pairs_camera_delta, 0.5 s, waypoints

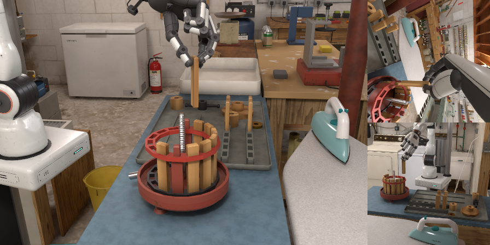R 26 -157 913, 19 95 -24, 97 -14 20, 7, tips 21 52 177, 34 80 178, 9 82 178, -15 61 79, -31 59 72. Base. Camera 538, -2 -93 -38

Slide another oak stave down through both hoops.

position x=-85 y=-5 z=-103 rotation rx=+0.2 ry=-9.9 rz=-4.0 grip=-7 thumb thumb_x=+1 thumb_y=+11 thumb_z=-3 index index_x=-1 index_y=-5 index_z=-2 middle middle_x=+0 middle_y=-4 middle_z=-2 ring ring_x=+0 ring_y=+0 ring_z=+0 little little_x=+1 little_y=+0 little_z=+1 | base forward=+0 left=+0 turn_left=+0.0
